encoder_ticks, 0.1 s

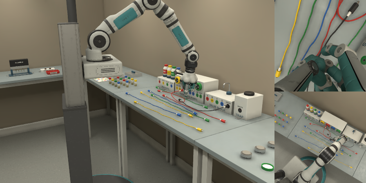R joints 2 49 98 17 37 0, 601 21 93, -3 17 -98, 96 -28 -8, 22, tips 0 31 92, 15 -5 146, -3 -10 125, 8 -13 109, -15 -5 146. Torso joints 767. Base. Camera -124 -1477 578, 25 93 -27, 96 -27 -3
2075,2603,3159,2238,2467,2054,22,0,31,92,15,-5,146,-3,-10,125,8,-13,109,-15,-5,146,767,0,0,2048

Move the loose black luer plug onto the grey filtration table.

2083,2623,3148,2341,2488,2125,31,0,28,100,15,-5,146,-12,-18,109,12,-17,93,-16,-5,147,767,0,0,2048
